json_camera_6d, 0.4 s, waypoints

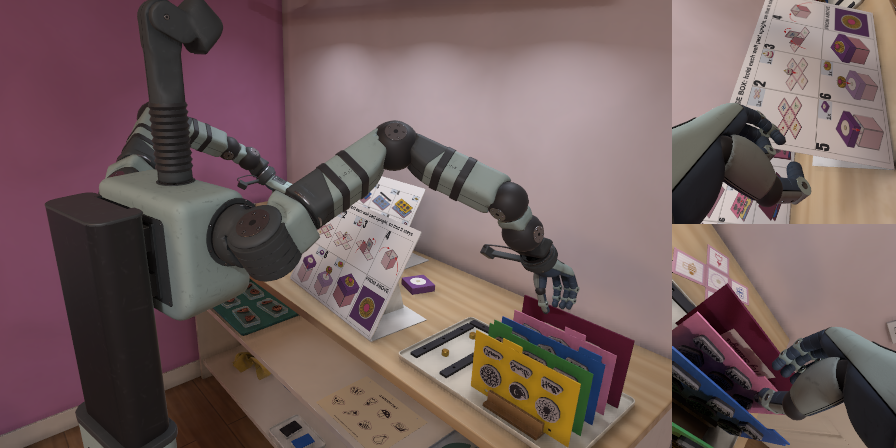R 428 161 965, 12 97 22, 84 -22 50, 24, tips 13 21 104, 18 57 105, 3 59 105, -10 59 102. L -146 -36 1493, 15 90 41, -96 3 29, 14, tips 14 -20 90, 14 -57 91, 5 -36 62, -8 -33 55. Base. Camera 690, 0 -94 -34
{"right": {"position": [0.428, 0.161, 0.965], "rotation": [-0.534, -0.125, 0.836, 0.836, -0.222, 0.501], "gripper": 0.024, "thumb": [0.013, 0.021, 0.104], "index": [0.018, 0.057, 0.105], "middle": [0.003, 0.059, 0.105], "ring": [-0.010, 0.059, 0.102]}, "left": {"position": [-0.146, -0.036, 1.493], "rotation": [-0.248, 0.431, -0.868, -0.957, 0.029, 0.288], "gripper": 0.014, "thumb": [0.014, -0.020, 0.090], "index": [0.014, -0.057, 0.091], "middle": [0.005, -0.036, 0.062], "ring": [-0.008, -0.033, 0.055]}, "base": [0.000, 0.000, 0.000]}

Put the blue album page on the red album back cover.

{"right": {"position": [0.427, 0.183, 0.942], "rotation": [-0.578, -0.025, 0.815, 0.801, -0.208, 0.562], "gripper": 0.026, "thumb": [0.013, 0.019, 0.104], "index": [0.018, 0.059, 0.105], "middle": [0.003, 0.059, 0.106], "ring": [-0.010, 0.059, 0.102]}, "left": {"position": [-0.147, -0.032, 1.498], "rotation": [-0.282, 0.453, -0.846, -0.949, -0.003, 0.315], "gripper": 0.014, "thumb": [0.014, -0.021, 0.090], "index": [0.014, -0.059, 0.091], "middle": [0.005, -0.036, 0.062], "ring": [-0.009, -0.033, 0.056]}, "base": [0.000, 0.000, 0.000]}
